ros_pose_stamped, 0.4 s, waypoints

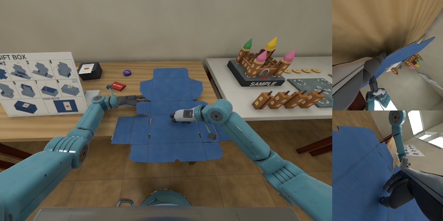R 479 -66 820, 38 7 -92, 13 98 13, 23, tips 14 29 125, 21 66 125, 4 66 125. L 593 121 906, 8 -78 62, -8 61 79, 29, tips 55 -104 74, 27 -143 97, 4 -154 101. Base. Head 0 52. Camera 164 0 1300, 62 0 -78, 0 -100 0
right_pose: {position: {x: 0.4785, y: -0.0658, z: 0.8202}, orientation: {x: 0.075, y: 0.978, z: 0.050, w: 0.189}}
right_gripper: {position: 0.0226}
right_thumb: {thumb_x: 0.0136, thumb_y: 0.0286, thumb_z: 0.1247}
right_index: {index_x: 0.0211, index_y: 0.0658, index_z: 0.1252}
right_middle: {middle_x: 0.0040, middle_y: 0.0664, middle_z: 0.1250}
left_pose: {position: {x: 0.5927, y: 0.1215, z: 0.9064}, orientation: {x: 0.436, y: 0.021, z: 0.052, w: 0.898}}
left_gripper: {position: 0.0294}
left_thumb: {thumb_x: 0.0553, thumb_y: -0.1041, thumb_z: 0.0743}
left_index: {index_x: 0.0270, index_y: -0.1433, index_z: 0.0968}
left_middle: {middle_x: 0.0043, middle_y: -0.1537, middle_z: 0.1013}
base: {forward: 0.0000, left: 0.0000, turn_left: 0.000}
head: {pan: 0.001, tilt: 0.901}

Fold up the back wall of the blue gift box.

right_pose: {position: {x: 0.4773, y: -0.0666, z: 0.8041}, orientation: {x: 0.074, y: 0.980, z: 0.056, w: 0.179}}
right_gripper: {position: 0.0295}
right_thumb: {thumb_x: 0.0251, thumb_y: 0.0221, thumb_z: 0.1257}
right_index: {index_x: 0.0205, index_y: 0.0658, index_z: 0.1259}
right_middle: {middle_x: 0.0040, middle_y: 0.0667, middle_z: 0.1250}
left_pose: {position: {x: 0.5968, y: 0.1204, z: 0.9092}, orientation: {x: 0.435, y: 0.016, z: 0.041, w: 0.900}}
left_gripper: {position: 0.0287}
left_thumb: {thumb_x: 0.0554, thumb_y: -0.1041, thumb_z: 0.0753}
left_index: {index_x: 0.0270, index_y: -0.1429, index_z: 0.0975}
left_middle: {middle_x: 0.0033, middle_y: -0.1515, middle_z: 0.1034}
base: {forward: 0.0002, left: 0.0002, turn_left: 0.000}
